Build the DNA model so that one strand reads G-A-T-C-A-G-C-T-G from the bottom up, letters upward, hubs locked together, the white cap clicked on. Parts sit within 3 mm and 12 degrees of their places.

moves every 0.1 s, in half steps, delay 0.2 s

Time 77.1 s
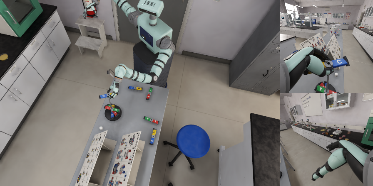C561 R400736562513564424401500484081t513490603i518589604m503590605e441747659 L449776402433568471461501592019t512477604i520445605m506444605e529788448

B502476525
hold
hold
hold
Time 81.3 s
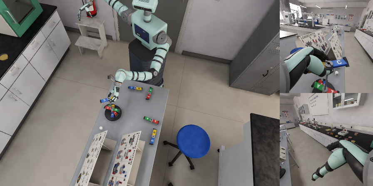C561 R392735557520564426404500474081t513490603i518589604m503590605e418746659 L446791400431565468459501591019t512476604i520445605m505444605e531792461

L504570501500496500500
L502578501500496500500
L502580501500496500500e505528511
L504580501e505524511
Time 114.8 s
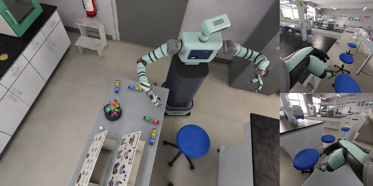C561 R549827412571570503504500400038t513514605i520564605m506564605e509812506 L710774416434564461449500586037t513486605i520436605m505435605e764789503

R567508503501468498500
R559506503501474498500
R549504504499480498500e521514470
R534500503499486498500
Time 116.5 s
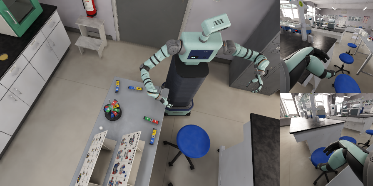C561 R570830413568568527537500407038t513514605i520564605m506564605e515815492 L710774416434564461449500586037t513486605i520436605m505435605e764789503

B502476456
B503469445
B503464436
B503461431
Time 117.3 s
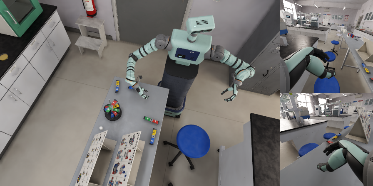C561 R516830435573568506508501400038t513514605i520564605m506564605e487815528 L652774398426564482476500597037t513486605i520436605m505435605e728789466

B502472450
B502479462
B501486476
B500494489
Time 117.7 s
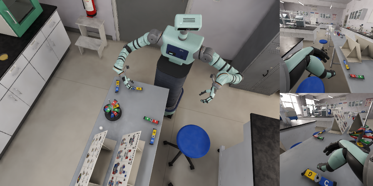C561 R486831458573568493490500401038t513514605i520564605m506564605e475815554 L612774396424565496495500600037t513486605i520436605m505435605e701789449

hold
R506496498
hold
hold
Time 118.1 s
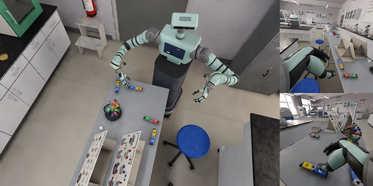C561 R480830465572568489485500401038t513514605i520564605m506564605e473815560 L603774397423564499499500600037t513486605i520436605m505435605e694789446

hold
hold
hold
hold
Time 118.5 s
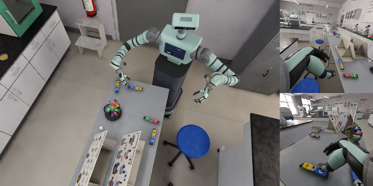C561 R480830464572568490485500401038t513514605i520564605m506564605e473815560 L603774397423564499499500600037t513486605i520436605m505435605e694789446

hold
R502510501
R504524501
R509536502
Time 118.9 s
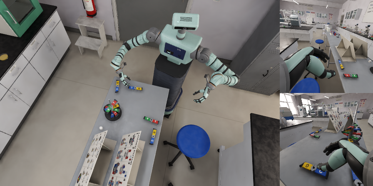C561 R480830464572568490485500401038t513514605i520564605m506564605e473815560 L604774397423564499499500600037t513486605i520436605m505435605e694789446

R513544501
R515542500
R513534501499500502500
R510522499
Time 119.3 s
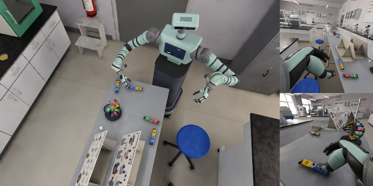C561 R482838464572568490486500401038t513514605i520564605m506564605e476819560 L604774397423564499499500600037t513486605i520436605m505435605e694789446

R506512500
R504506501
R502502501
hold
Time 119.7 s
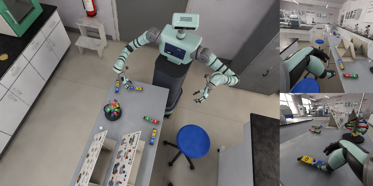C561 R484844463572569489486500401038t513514605i520564605m506564605e479822560 L604774397423564499499500600037t513486605i520436605m505435605e694789446

hold
R511506503
R522516505
R530524502
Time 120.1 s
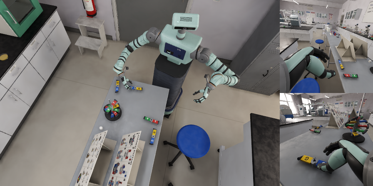C561 R484845463572569489486500401038t513514605i520564605m506564605e479822560 L604774397423564499499500600037t513486605i520436605m505435605e694789446

R533528500t500504500i500497500m500497500
R531526498502500499500t500507500i500495500m500495500
R524520498m500495500
R516512500t500505500i500495500m500495500
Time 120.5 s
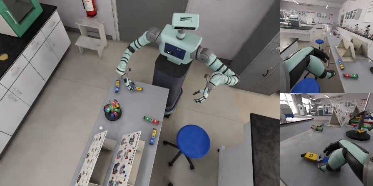C561 R492852463572569490486500401033t513517605i520562605m506562605e483827561 L604774397423564499499500600037t513486605i520436605m505435605e694789446

R509504502t500505500i500495500m500495500
R504500501t500504500i500495500m500495500
Rt500505500i500495500m500495500e507508496
Rt500502500i500499500m500499500
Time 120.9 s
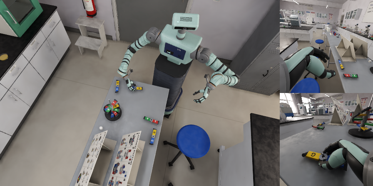C561 R494854463572569490486501401023t513522605i520557605m506557605e485828561 L604774397423564499499500600037t513486605i520436605m505435605e694789446

Rt500506498i500498499m500498499
R501498502t501511497i499497499m499496498
Rt501512497i499495499m499495498
R501496502i499494499m499494498
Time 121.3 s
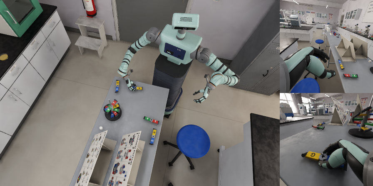C561 R494854463572569490486501401021t513523605i520556605m506556605e486829560 L604774397423564499499500600037t513486605i520436605m505435605e694789446

R501484502m500494498
R498468501500502500500
R487454491500510500500t500511497
R477446477498518501500
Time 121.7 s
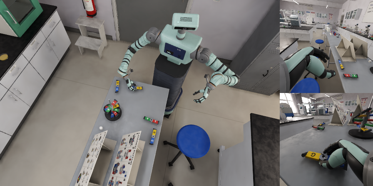C561 R494852463572569490485501401020t513523605i520555606m505556605e485828561 L604774397423564499499500600037t513486605i520436605m505435605e694789446

R466438464498526501500
R457434456500532500500
R457432456501536502500e480482472
R460432459501538502500e484484471
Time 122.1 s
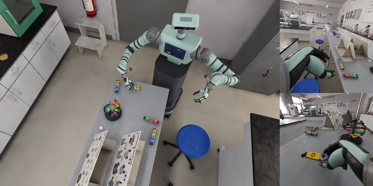C561 R488840456569569479470500405020t512524605i520555606m505556605e481825559 L604774397423564499499500600037t513486605i520436605m505435605e694789446

R463432462501538502500
R468434467501538502500
R471434470499538502500
R474434472499538502500
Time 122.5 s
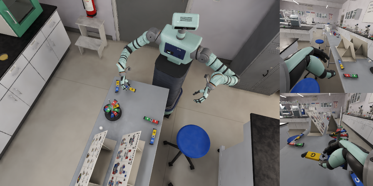C561 R479826446560570461445501417019t512524605i520555606m505556605e476820553 L604774397423564499499500600037t513486605i520436605m505435605e694789446

R476432473501538502500
R477432475502538501500e489480449
R479432477501538502500
R479432475501538502500
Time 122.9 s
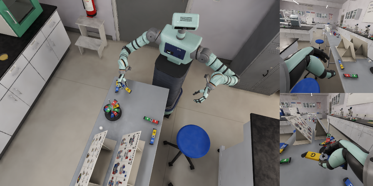C561 R472810438543572445421501439019t512524605i520555606m505556605e471814543 L604774397423564499499500600037t513486605i520436605m505435605e694789446

R476432473502538501500
R473432470502538501500
R469438463502538501500
R464442458502538501500
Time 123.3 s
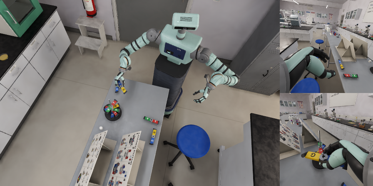C561 R466795432525573436407501464019t512524604i520555606m505556605e469807529 L604774397423564499499500600037t513486605i520436605m505435605e694789446

R456450450500536500500
R450458443500536500500
R450472445502532501500
R456484450502526501500
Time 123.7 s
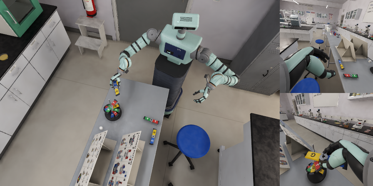C561 R457786422509573433401501487019t512524604i520555606m505556605e470800516 L604774396423564499499500600037t513486605i520436605m505435605e694789446

R464492460501520502500
R474496472499514502500
R482500486
R490500494500502500500
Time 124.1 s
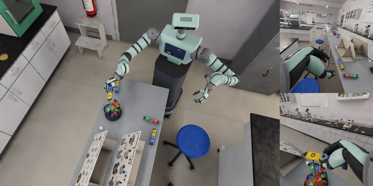C561 R447783411496574433400500506019t512524604i520555606m505556605e474791503 L604774396423564499499500600037t513486605i520436605m505435605e694789446

R493500498500502500500
Rt502511497
R498498501
hold
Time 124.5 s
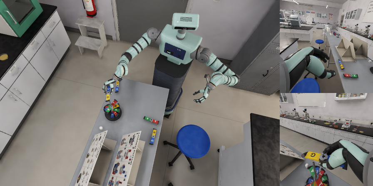C561 R445783409495574433400500508019t512524604i520555606m505556605e475789501 L604774397423564499499500600037t513486605i520436605m505435605e694789446

R501498502
hold
R501498502500502500500
hold
R499496504
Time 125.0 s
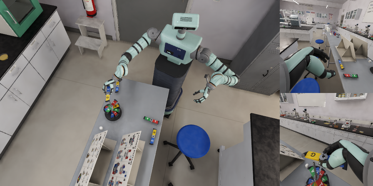C561 R445783408494574433400500508019t513524604i520555606m505556605e476788501 L604774396423564499499500600037t513486605i520436605m505435605e694789446

R499496504
hold
hold
R500496506
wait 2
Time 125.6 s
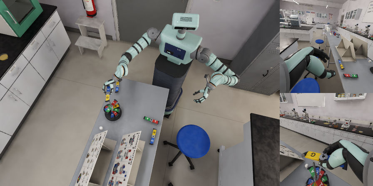C561 R445783408494574433400500509019t513524604i520555606m505556605e476788500 L604774397423564499499500600037t513486605i520436605m505435605e694789446

hold
R502496493500498500500
R504498482498494501500
R505500472496492501500
R506502467496490501500
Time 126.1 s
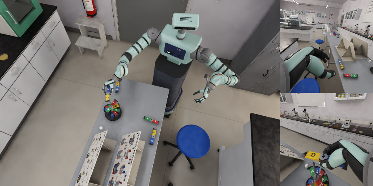C561 R445783408494574433400500508019t513524604i520555606m505556605e476788500 L604774397423564499499500600037t513486605i520436605m505435605e694789446

R506506476496492501500
R503510487498494501500
R501508496
R501506502
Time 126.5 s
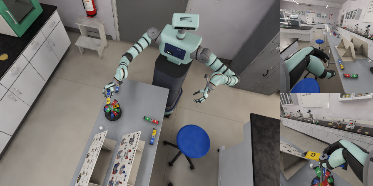C561 R446784401498573432400499502019t513524604i520555606m505556605e477786498 L604774396423564499499500600037t513486605i520436605m505435605e694789446

R501506504
R501506504
R499506504
R499506504
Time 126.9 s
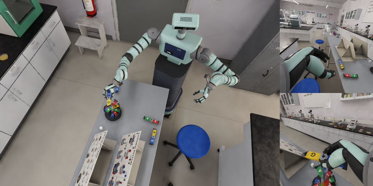C561 R447787400499573431400499501019t513524604i520555606m505556605e478787498 L604774397423564499499500600037t513486605i520436605m505435605e694789446

hold
hold
hold
R501508502
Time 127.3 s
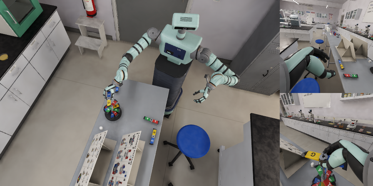C561 R447788400499573431400499501019t513524604i520555606m505556605e478788498 L604774396423564499499500600037t513486605i520436605m505435605e694789446

R501522502e497506505
R499538504
R499550504t500510497
R499560504
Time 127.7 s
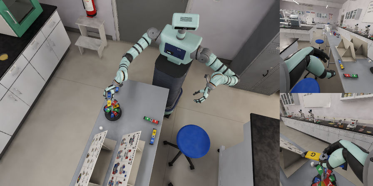C561 R447791400499573431400499501019t513524604i520555606m505556605e477789499 L604774396423564499499500600037t513486605i520436605m505435605e694789446

R499570504
R501566504
R501556504
R499540504
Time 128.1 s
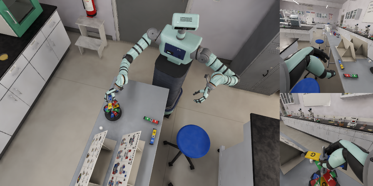C561 R447805400499573431400499501020t513523604i520555606m505556605e478795502 L604774396423564499499500600037t513486605i520436605m505435605e694789446

R499528504
R501516504500508500500e505502497
R503506503498514501500
R501500504500506500500
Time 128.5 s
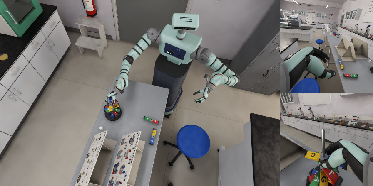C561 R447815400499573431400499501020t513523604i520555606m505556605e479800503 L604774396423564499499500600037t513486605i520436605m505435605e694789446

R499500504500496500500
hold
R499498504500498500500
hold
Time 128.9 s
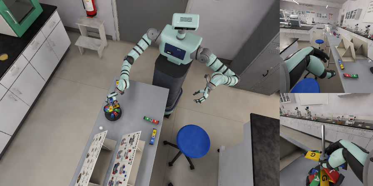C561 R447816400496573431400499505019t513524604i520555606m505556605e480800502 L604774396423564499499500600037t513486605i520436605m505435605e694789446

hold
Rt500505499i500497499m500497499
R499496504t500499500i500499500m500499500
Ri500501500m500501500
Rt500499500i500502500m500502500
Rt500499500i500503500m500503500
R501496502t500498500i500503500m500503500
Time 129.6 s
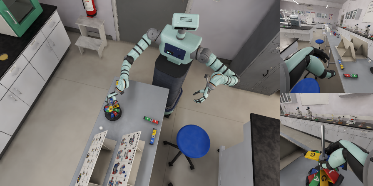C561 R447816400497573431400499504023t513521604i520557606m506557605e479800503 L604774396423564499499500600037t513486605i520436605m505435605e694789446

Rt500492500i500508500m500507500
R500494506
R500484515t500494500i500505500
R500472525
R501464535
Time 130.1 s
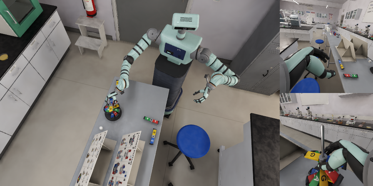C561 R447816401497573431400499504036t513515605i520564606m506564606e479800503 L604774396423564499499500600037t513486605i520436605m505435605e694789446

R503460541
R502458545
R503470549500502500500
R504494555502504499500e487514537
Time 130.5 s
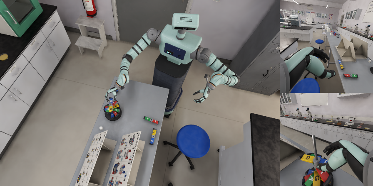C561 R447808408496573431400499504039t513514604i520565606m506565605e476801507 L604774397423564499499500600037t513486605i520436605m505435605e694789446

R502518564502506499500
R503540574502506499500
R505552581501506498500
R505556588501508498500e498542579
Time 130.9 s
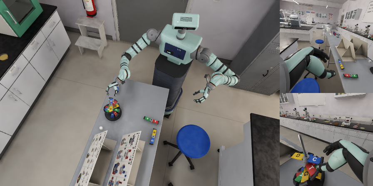C561 R448809420494573432400499507039t513514604i520565606m506565605e474805516 L604774396423564499499500600037t513486605i520436605m505435605e694789446

R506556594e499536589
R507554595500502500500e501532597
R505552596498500499500e503522605
R505550598496498499500e506512614
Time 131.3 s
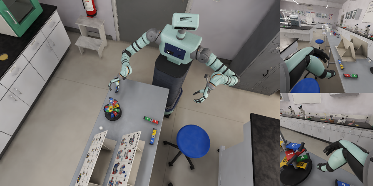C561 R449821440492573432401499511039t513514604i520565606m506565605e473815534 L604774397423564499499500600037t513486605i520436605m505435605e694789446

R506546600494496500500e507498620
R506546600492492500500e510486624
R505540596492492500500e515476618
R504534586494492500500
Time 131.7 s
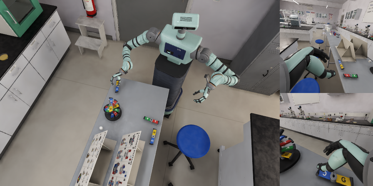C561 R450832461494570429400500509039t513514604i520565606m506565605e474817559 L604774397423564499499500600037t513486605i520436605m505435605e694789446

R503530567496494499500
R503530543498496499500
R501526520498496501500
R500520506
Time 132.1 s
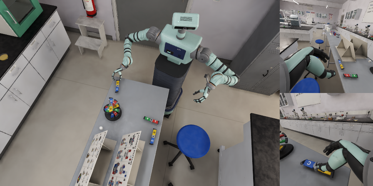C561 R451841478498567426400500503039t513514604i520565606m506565605e479812584 L604774397423564499499500600037t513486605i520436605m505435605e694789446

R499514498
R501508498
R502504499
hold
